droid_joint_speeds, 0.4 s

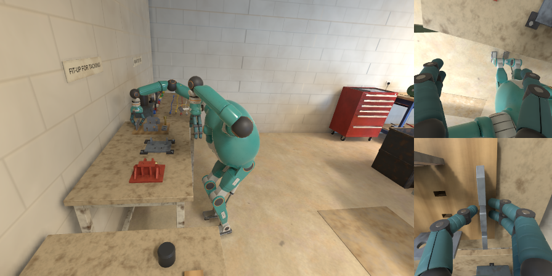R joints 136 62 -118 66 123 -79 33, 627 -301 46, 0 -1 -100, 98 -20 0, 17, tips 0 -18 145, 12 17 147, -12 17 147. L joints 131 100 -60 119 -51 115 -31, 335 307 224, 0 0 -100, 0 -100 0, 126, tips 0 75 145, 12 -74 147, -12 -74 147. Torso joints 392. Base. Camera 577 1198 619, -30 -85 -43, -95 31 5

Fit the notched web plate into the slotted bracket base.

[0.00, 0.00, 0.00, 0.00, 0.00, 0.00, 0.00, 0.96, 0.000, 0.017, -0.002, 0.000, -0.018, -0.001, 0.000, -0.020, -0.001, 0.00, 0.00, 0.00, 0.00, 0.00, 0.00, 0.00, 0.00, 0.000, 0.000, 0.000, 0.000, 0.000, 0.000, 0.000, 0.000, 0.000, 0.000, 0.000, 0.000, 0.000]
